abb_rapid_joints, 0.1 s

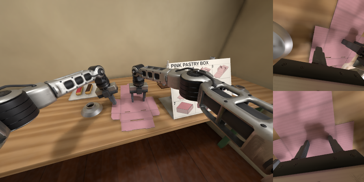R joints 88 9 -101 40 -82 81 -146, 602 -120 15, 1 0 -100, -6 -100 0, 64. L joints 85 11 -87 50 -82 79 -146, 577 35 38, -2 -29 -96, -5 -96 29, 0. Torso joints 341. Base. Camera 125 -17 414, 82 -16 -56, -19 -98 0
T_ROB_R: MoveAbsJ [88.4,8.8,-101.4,40.0,-82.3,81.1,-145.5], vmax, fine, tool0;
T_ROB_R: g_MoveTo 64.2;
T_ROB_L: MoveAbsJ [84.5,10.9,-86.7,49.7,-81.7,78.7,-146.0], vmax, fine, tool0;
T_ROB_L: g_MoveTo 0.0;
Set_torso [341.4];
Set_base [0.0,0.0,0.0];

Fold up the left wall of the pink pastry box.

T_ROB_R: MoveAbsJ [87.2,8.1,-101.7,38.7,-82.3,80.4,-146.1], vmax, fine, tool0;
T_ROB_R: g_MoveTo 65.0;
T_ROB_L: MoveAbsJ [84.8,13.4,-88.3,49.8,-83.2,80.3,-147.9], vmax, fine, tool0;
Set_torso [340.6];
